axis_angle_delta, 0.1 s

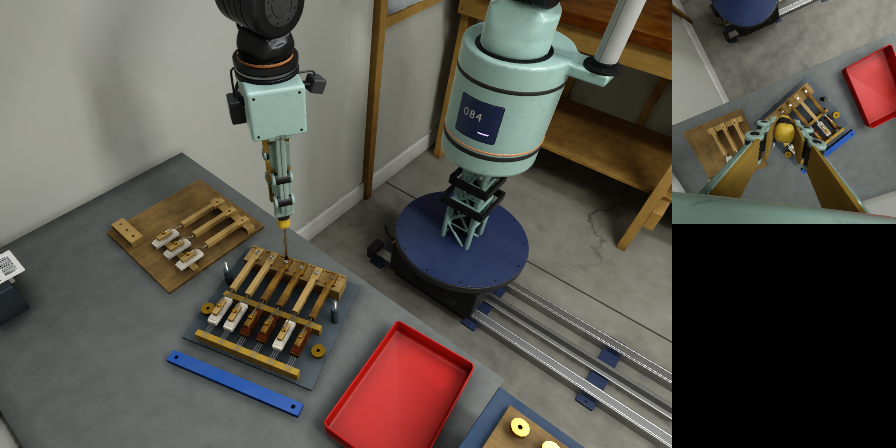R 818 -46 234, 0 0 -100, 51 86 0, 31. Base. Camera 1207 422 785, -53 -46 -72, -66 75 1

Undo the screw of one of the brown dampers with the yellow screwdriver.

position: 0.1 -0.1 0.0; rotation: 0.00 0.00 -1.00 19.5; gripper: 2.2
base: 0.0 0.0 0.0
